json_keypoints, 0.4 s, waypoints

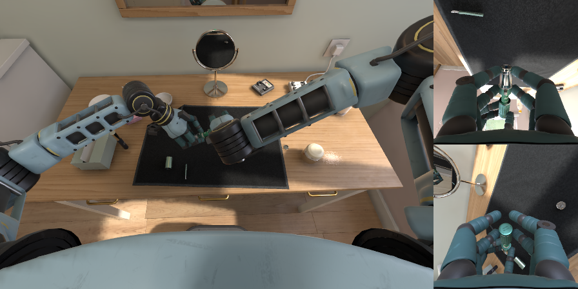R 438 -19 166, 67 3 -75, -68 -38 -62, 11, tips 19 -15 130, 19 13 129, -19 18 131, -19 -18 131. L 431 68 122, 5 -52 -85, 99 11 -1, 14, tips 19 15 130, 19 -14 130, -19 -17 130, -19 16 130. Base. Head 0 60. Camera 120 1 618, 49 0 -87, 0 -100 0
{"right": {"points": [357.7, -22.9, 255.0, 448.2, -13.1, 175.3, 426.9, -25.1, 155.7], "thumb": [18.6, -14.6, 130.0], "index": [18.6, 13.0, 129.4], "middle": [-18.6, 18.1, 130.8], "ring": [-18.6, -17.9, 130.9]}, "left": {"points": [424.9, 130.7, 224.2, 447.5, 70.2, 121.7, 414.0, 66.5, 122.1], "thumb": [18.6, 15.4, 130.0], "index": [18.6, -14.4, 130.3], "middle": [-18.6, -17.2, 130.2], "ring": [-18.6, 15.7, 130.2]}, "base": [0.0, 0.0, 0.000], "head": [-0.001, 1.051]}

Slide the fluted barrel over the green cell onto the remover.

{"right": {"points": [355.6, -8.4, 250.2, 442.8, -3.6, 167.3, 429.3, -11.8, 155.0], "thumb": [18.6, -5.2, 125.9], "index": [18.6, -0.2, 123.3], "middle": [-18.6, -1.1, 122.7], "ring": [-18.6, -0.3, 123.4]}, "left": {"points": [424.9, 130.6, 224.3, 440.7, 69.2, 121.9, 420.7, 67.0, 122.1], "thumb": [18.6, 0.2, 123.9], "index": [18.6, 14.4, 113.3], "middle": [-18.6, 12.3, 114.7], "ring": [-18.6, -14.9, 112.7]}, "base": [-0.1, 0.1, 0.000], "head": [-0.002, 1.051]}
